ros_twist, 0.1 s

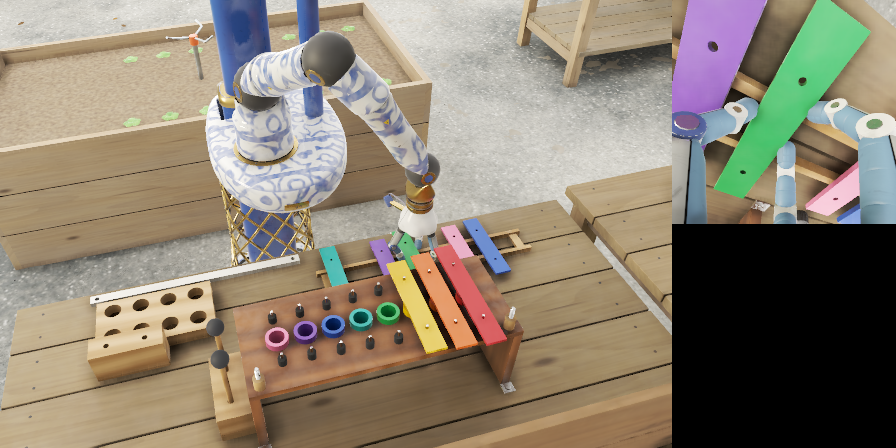R 360 291 22, 0 0 -100, 0 100 0, 44, tips 0 -33 147, 25 16 146, -23 16 146. Base. Camera 1298 -126 1040, -72 17 -67, 26 97 -3

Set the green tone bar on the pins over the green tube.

twist: {linear: {x: -0.002, y: 0.002, z: 0.104}, angular: {x: 0.00, y: 0.00, z: 0.00}}
gripper: {position: 0.029}
thumb: {thumb_x: 0.000, thumb_y: 0.000, thumb_z: 0.000}
index: {index_x: 0.000, index_y: 0.000, index_z: 0.000}
middle: {middle_x: 0.000, middle_y: 0.000, middle_z: 0.000}
cmd_vel: {linear: {x: 0.000, y: 0.000}, angular: {z: 0.00}}
